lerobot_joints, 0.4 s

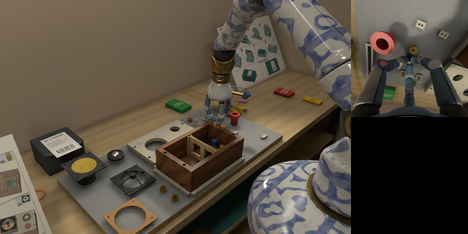R joints 15 52 -12 87 14 42 -112, 551 -204 48, 1 0 -100, 17 98 0, 8, tips 0 -12 146, 11 6 147, -11 6 146. Torso joints 592. Base. Camera -30 545 584, 64 -60 -49, -68 -73 0
{"j1.pos": 14.9, "j2.pos": 51.9, "j3.pos": -11.6, "j4.pos": 86.6, "j5.pos": 13.6, "j6.pos": 42.5, "j7.pos": -112.2, "grip.pos": 6, "thumb_x.pos": 0.0, "thumb_y.pos": -12.0, "thumb_z.pos": 146.2, "index_x.pos": 10.5, "index_y.pos": 5.8, "index_z.pos": 146.6, "middle_x.pos": -11.0, "middle_y.pos": 6.0, "middle_z.pos": 146.2, "t1.pos": 592.5, "forward.pos": 0.0, "left.pos": 0.0, "turn_left.pos": 0.0}

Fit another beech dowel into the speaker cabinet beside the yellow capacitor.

{"j1.pos": 14.9, "j2.pos": 51.9, "j3.pos": -11.6, "j4.pos": 86.6, "j5.pos": 13.6, "j6.pos": 42.5, "j7.pos": -112.2, "grip.pos": 0, "thumb_x.pos": 0.0, "thumb_y.pos": -9.8, "thumb_z.pos": 146.3, "index_x.pos": 6.3, "index_y.pos": 3.2, "index_z.pos": 144.6, "middle_x.pos": -6.8, "middle_y.pos": 4.4, "middle_z.pos": 145.2, "t1.pos": 592.5, "forward.pos": 0.0, "left.pos": 0.1, "turn_left.pos": 0.0}
